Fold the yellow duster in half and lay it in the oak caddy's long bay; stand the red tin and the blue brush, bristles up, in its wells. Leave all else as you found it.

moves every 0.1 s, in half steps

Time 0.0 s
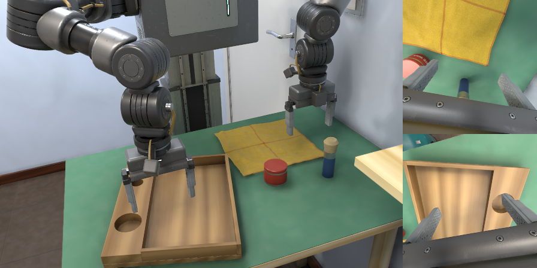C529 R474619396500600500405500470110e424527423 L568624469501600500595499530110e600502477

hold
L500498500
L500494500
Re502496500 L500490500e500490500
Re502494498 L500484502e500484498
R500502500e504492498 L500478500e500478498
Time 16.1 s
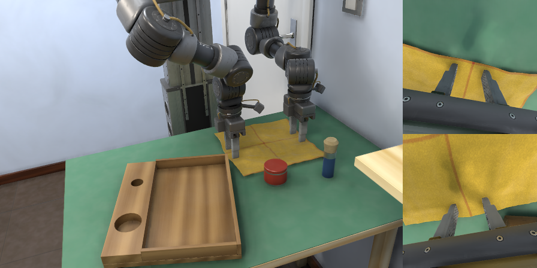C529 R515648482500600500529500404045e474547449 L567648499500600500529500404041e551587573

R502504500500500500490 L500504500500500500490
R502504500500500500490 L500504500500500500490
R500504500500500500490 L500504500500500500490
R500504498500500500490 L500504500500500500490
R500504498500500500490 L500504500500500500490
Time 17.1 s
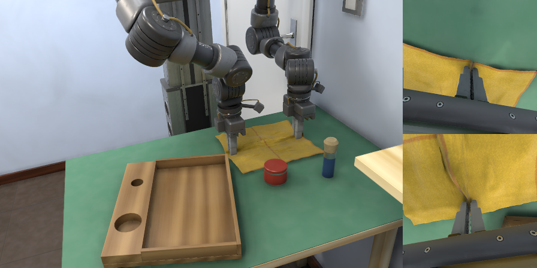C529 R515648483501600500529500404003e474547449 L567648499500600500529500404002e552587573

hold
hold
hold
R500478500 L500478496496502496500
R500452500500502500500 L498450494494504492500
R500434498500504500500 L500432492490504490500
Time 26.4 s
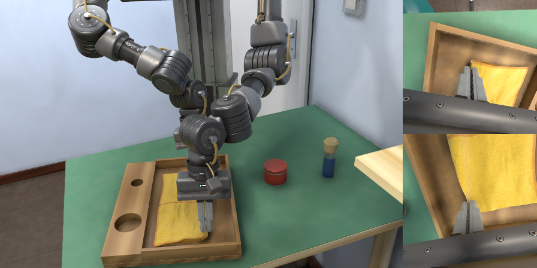C529 R494641450510598481400510499002e432548479 L495641396496598479400496499002e540576469

R507506500497500500500e507508507
L500500500
hold
hold
hold
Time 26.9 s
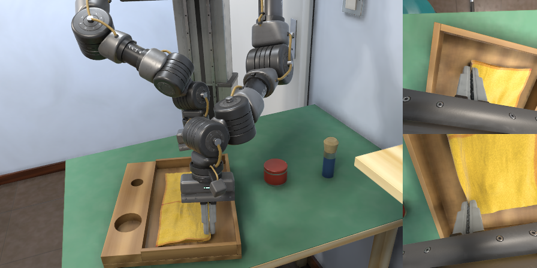C529 R495642450510597480401510499002e433549480 L496642396496598479400496499002e541576469

R501498502501500502522 L503498500500500500522
R504494502e505506504 L506492501
R508480501e502506503 L510476500500502500500
R513462501500500500530e503498498 L514460500500502500521
R517442500 L516442501
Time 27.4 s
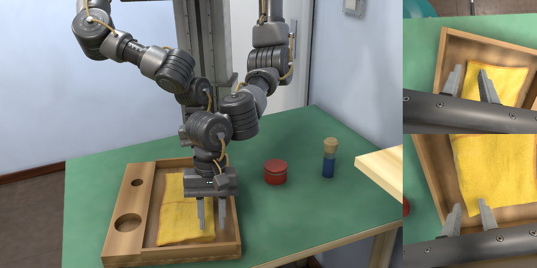C529 R497638450509598480400509499038e433550480 L498638396496598479400496499038e541577471

R512434503500500500532 L517432503500500500540
R481440518 L516430501499500498540
R445456537 L510440500499498498528
R416472548e414504500 L503462500
R402482553e403492498 L498486501502500499500
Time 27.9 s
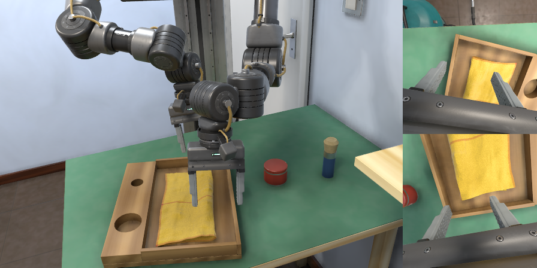C529 R492625455510598480400510499070e422548478 L501623396496597478400496499082e536579474

R399488555e403470491
R399488558e404464493
R399488558e406462499 L502500499
R397490559e407466507
R395490560e403482525
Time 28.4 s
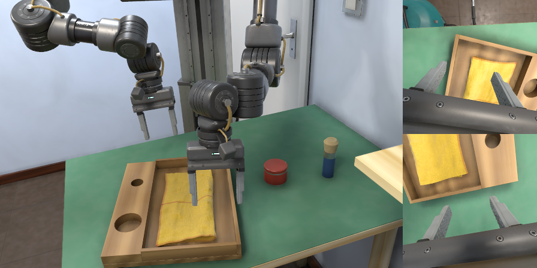C529 R463621471510597480400509499070e397539477 L501622396496598479400496499082e536578474

R397490559e400492539
R399488558e402476535
R404488554e406468537
R418490546
R440492536
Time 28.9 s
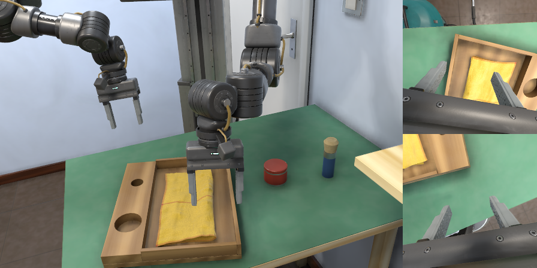C529 R438618485510597480400510499070e372535488 L501622396496598479400496499082e536578474

R465496520
hold
hold
hold
hold
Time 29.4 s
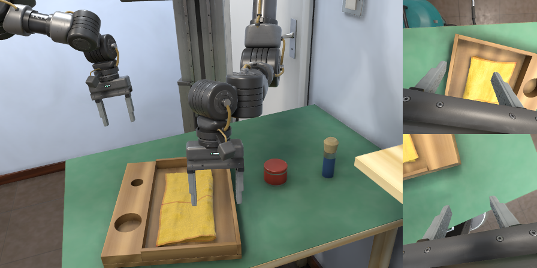C529 R433617487509598480400509499070e367534491 L501622396496598479400496499082e536578474

B500500499
B500500489
B500500472
R498500501 L497500500 B500500454
L494498502 B500500445
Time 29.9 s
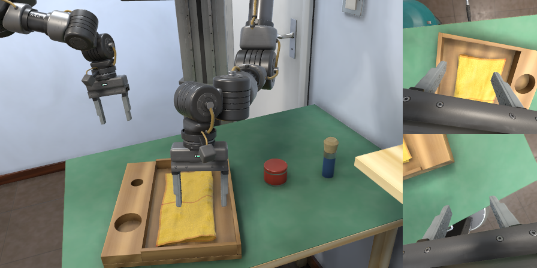C529 R429617492508598480401509506070e363534500 L490623396495598479400496506082e530578471

R495500504 L494498502 B500500442
B500500450
R501500501 B500500465
L507500498 B500500484
R505500497 L508500497
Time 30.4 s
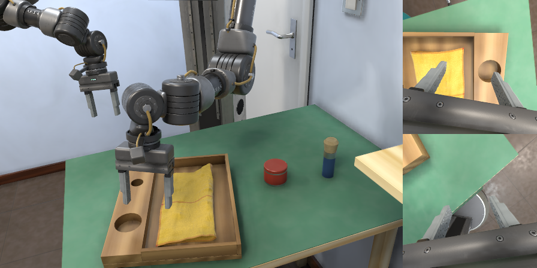C529 R419618503505598479403510522070e356534522 L464622399492598480403496522082e516578466

hold
R501500498
hold
hold
hold
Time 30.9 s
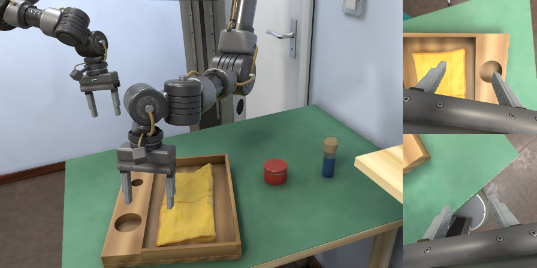C529 R420618502505598479403509521070e356534521 L465622398492598480402496522082e517578466

hold
hold
L500498497
L498490490494500500500
L496478478486500501500
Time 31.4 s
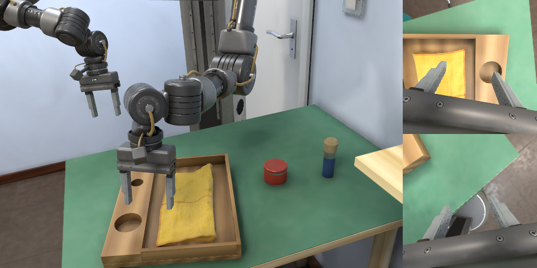C529 R420618502505598479403509521070e357534521 L465622397492597479402496522082e517578465

L494466465480502501500
L490454460476504503500
L487446457471506506500e537484458
L483442459469508508500e547480450
L482440466468512509500e553474446
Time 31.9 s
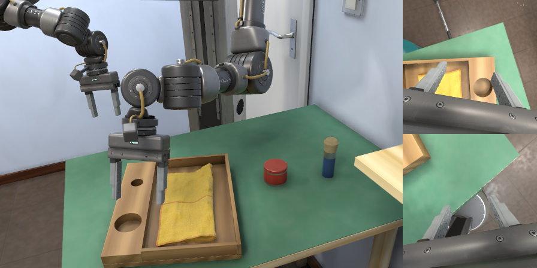C529 R420618502505598479403509521070e356534521 L462609387487589457403499526082e526575456

L480446480471516509500e560470447
L484454494474518509500e569464443
L492472512478522507500e576458444
L506492529485524505500e583452445
L523514547495526503500e583448451
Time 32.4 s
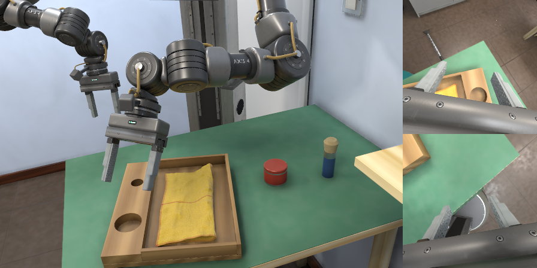C529 R420618502505598479403509521070e356534521 L460600387473577442409500542082e544565441

L545534561504524498500e588442455
L571552574512522495500e590436462
L597562580521516492500e590432470
L622570589529512485500e589432477
L642570596533506481500e584430483
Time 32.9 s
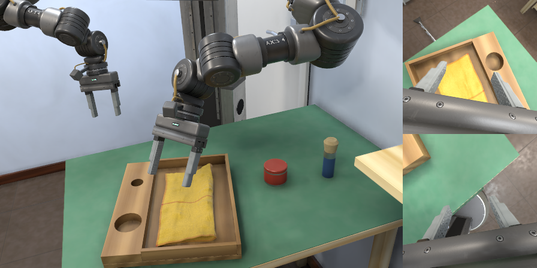C529 R420618502505598479403509521070e356534521 L480613406469585457418499557082e567549433

L655564597534500479500e580432491
L659552598535494478500e576436498
L658538597535490478500e568440504
L649526594535486478500e560446508
L636518588531484480500e550454510
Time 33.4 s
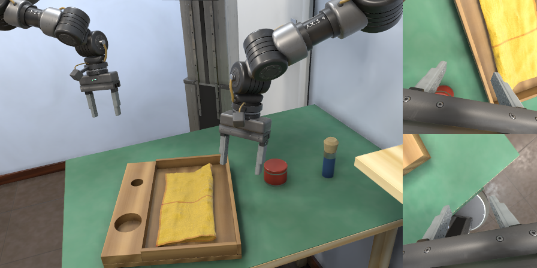C529 R420618502505598479403509521070e356534521 L520625432487598484414497551082e587532433

L611508577526486483500e539462510
L590502564522488484500e532470509
L564498546515490489500e520478507
L537498527509494492500
L515498513
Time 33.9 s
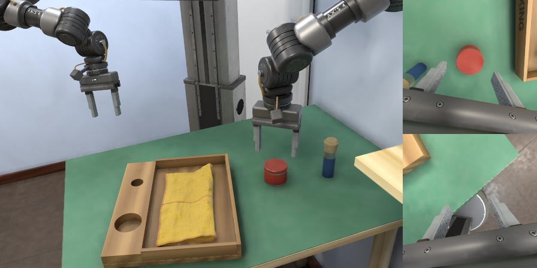C529 R420618502505598479403509521070e356534521 L541626446499600499409500542082e595525435

hold
hold
hold
hold
L497520497
L494542495
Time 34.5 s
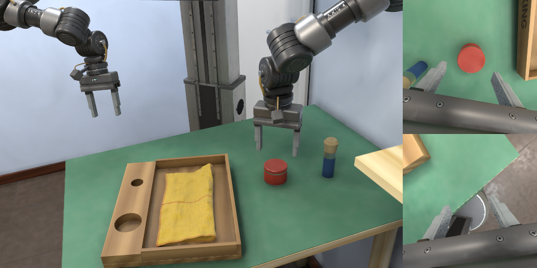C529 R420618502505598479403509521070e356534521 L542627446500600500409500542082e594526435

L494556495
L494554495
L497546497
L500534500500500500460
L501518501500500500460
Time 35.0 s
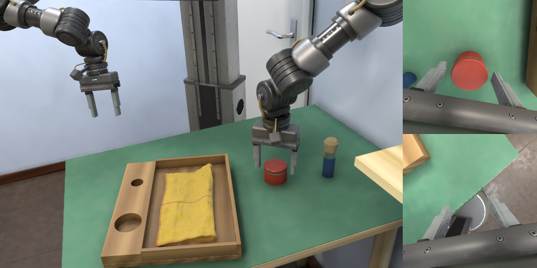C529 R420618502505598479403509521070e356534521 L541639445500600500409500542082e591533436

L499508501500500500460
L500502500500500500460
L500500500500500500460
L500500500499500501490
L500500500500500500490
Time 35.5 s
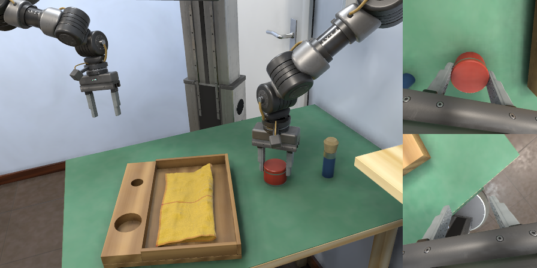C529 R420618502505598479403509521070e357534521 L541641445500600500409500542059e591533436

L500500500500500500490
hold
hold
hold
hold
L487470494
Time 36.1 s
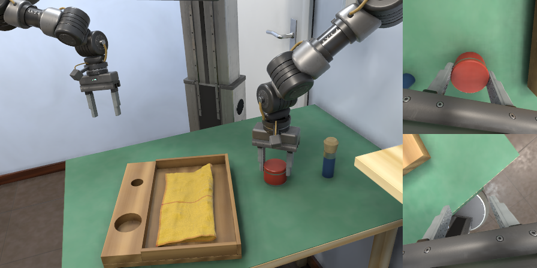C529 R420618502505598479403509521070e356534521 L541641446500600500409500542058e591534436

L471442488
L452428479
L440436474
L423454464500508500500e432494456
L407472458500518500500
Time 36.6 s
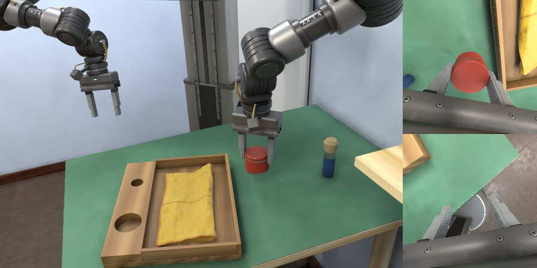C529 R420618502505598479403509521070e357534521 L525626438499600500411500545058e583530429

L398488452499520499500
L395496453499520499500
L394498451500518500500
L395498453500518500500
L394498451500518500500
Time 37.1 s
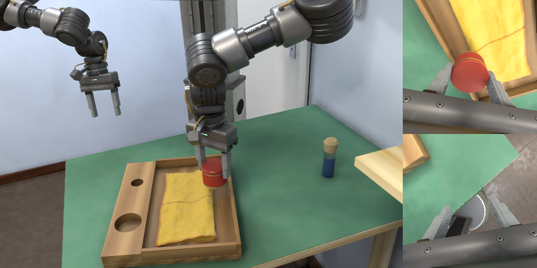C529 R420618502505598479403509521070e357534521 L498625426500600500420500560058e556533420

L394500454500518500500
L394498451499518501500
L394498451499518501500
L395500453499520501500
L401502455497522500500
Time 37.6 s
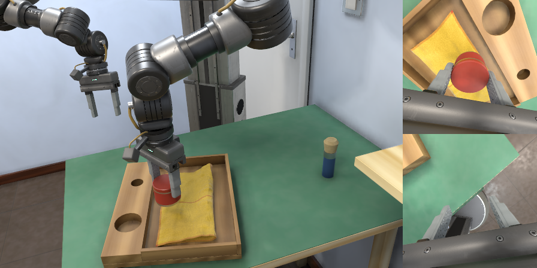C529 R420618502505598479403509521070e357534521 L470625413500600501432500573058e528533418

L408506459497516500500
L414508461500510500500
L428512466500506500500
L440512471499506501500
L468508485
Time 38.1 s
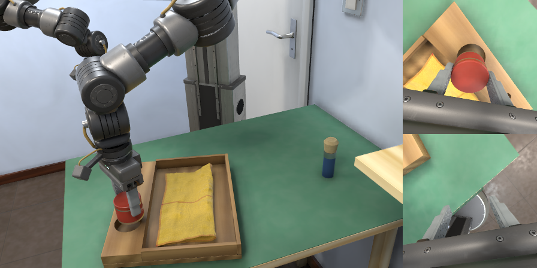C529 R420618502505598479403509521070e357534521 L451628405500600500438500579058e502531425

L490502494
hold
hold
hold
hold
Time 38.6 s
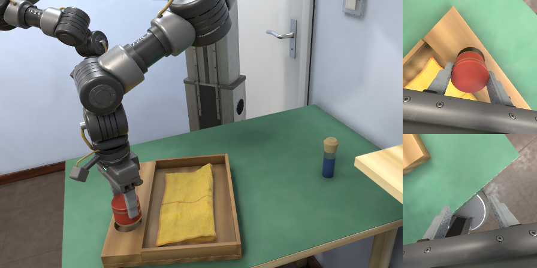C529 R420618502505598479403509521070e356534521 L451628404500600500438500579058e500531426

hold
L496502499
L494504498
L496508499
L499510499499500499500
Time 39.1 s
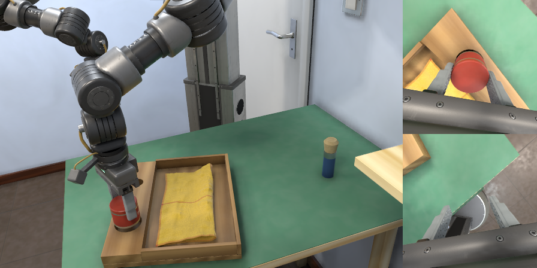C529 R420618502505598479403509521070e356534521 L450630404500600500438500579058e498532427

L500510500
L500510500
L501510501
L500510500
L500508500
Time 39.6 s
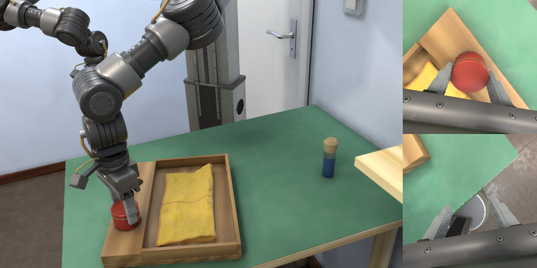C529 R420618502505598479403509521070e356534521 L450633404500600499438501579058e497533429

L500510500
L500510500
L500510500
L500510500
L500510500
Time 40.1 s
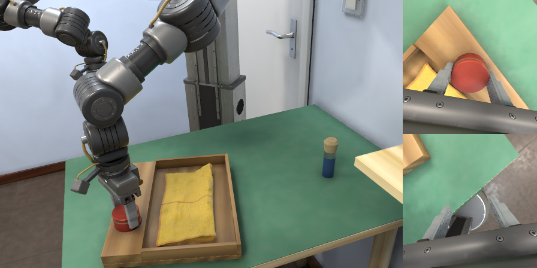C529 R420618502505598479403509521070e356534521 L450636404500600499438501579058e495535431

L501510501
L501508501
L500504500
hold
L500500500
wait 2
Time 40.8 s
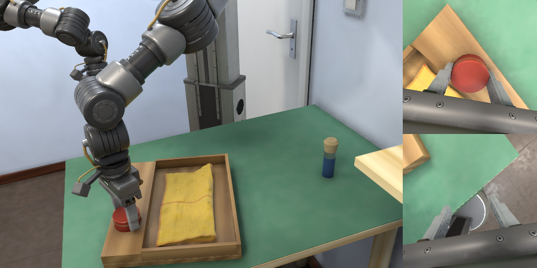C529 R420618502505598479403509521070e356534521 L450637404500600499438501579058e494536432

L500500500500500500518
L500498500
L500496500
L500490500
L500472500
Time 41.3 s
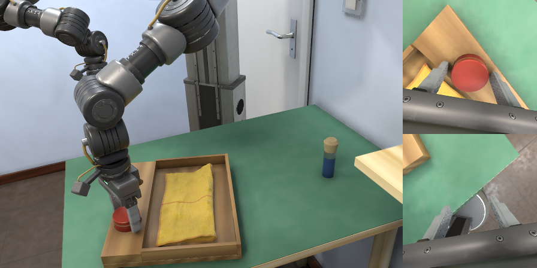C529 R420618502505598479403509521070e356534521 L450636404500600499438501579076e494536431

L504450501501500499483
L525440508
L551444518501504499500
L580464528503506497500
L595480531504506496500e598488464
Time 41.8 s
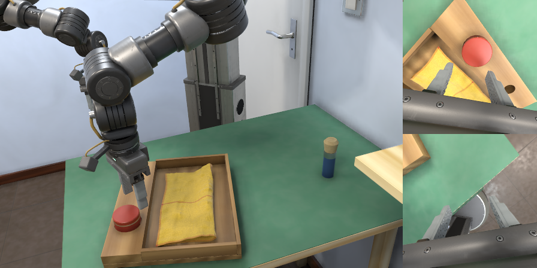C529 R420618502505598479403510521070e356534521 L456624406501600500440501580059e511530421

L604490536505506494500e597478468
L603492538505506494500e592480477
L606492540505506494500e591478482
L606492540504506496500e585474485
L606490537504508496500
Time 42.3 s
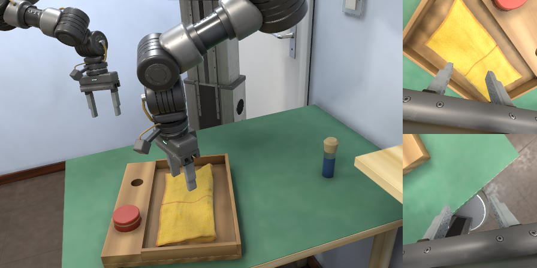C529 R420618502505598479403509521070e356534521 L486621417506600503445501583059e535524415

L606490537504508496500
L606492537505506494500
L603492538505506494500
L603490538502506494500
L603490538502506494500
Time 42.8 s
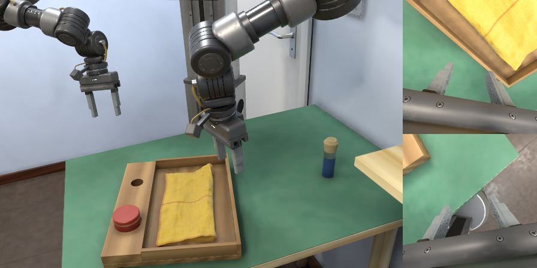C529 R420618502505598479403509521070e356534521 L513619426511599505450501587059e559521416

L604492536504506496500
L606492537504508496500
L604490536504508496500
L601490536504506496500
L604490536502506494500
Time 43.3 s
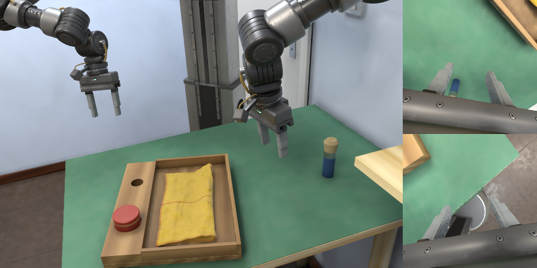C529 R420618502505598479403509521070e356534521 L541616435515599507456500590059e582517424

L603490538504506493500
L600492535504508493500
L597494535504508496500
L591498533504506496500
L584502529501504496500
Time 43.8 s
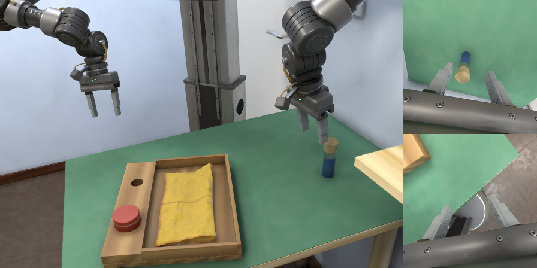C529 R420618502505598479403509521070e356534521 L566615445520598509462500592059e601511436

L572506524501504496500
L559506520
L532504512501502499500
hold
hold
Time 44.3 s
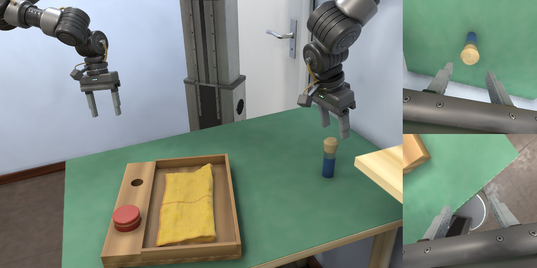C529 R420618502505598479403509521070e356534521 L579616449522597509464500593059e609507443

hold
hold
L497528495499500501500
L494558489
L497576492
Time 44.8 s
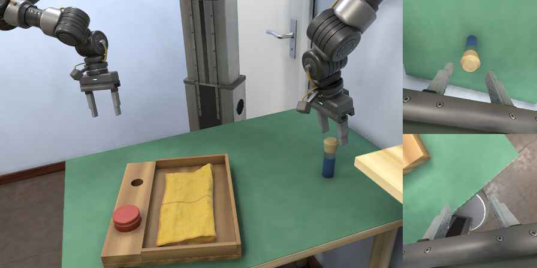C529 R420618502505598479403509521070e356534521 L578622448522597509464500593059e607510441

L498576496
L500568500
L499556501500500500460
L499532501499500501460e484518491
L500512500499500501460
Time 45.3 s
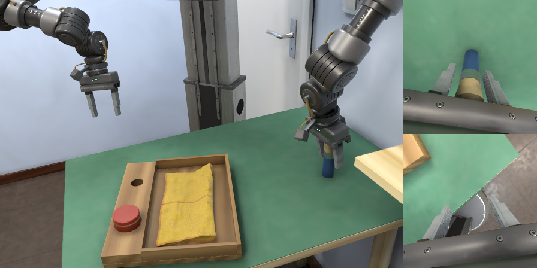C529 R420618502505598479403509521070e356534521 L578637447522597509464500593050e600520438

L500502500500500500460
L500500500500500500490
L500500500500500500490
L500500500500500500490
hold
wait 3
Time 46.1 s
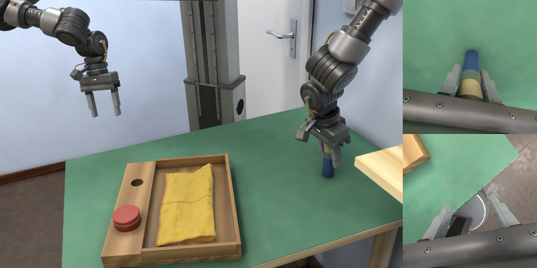C529 R420618502505598479403509521070e357534521 L578638447522597509464500593034e600520437

L486472501
L470444500
L454434497
L440438498
L425454498
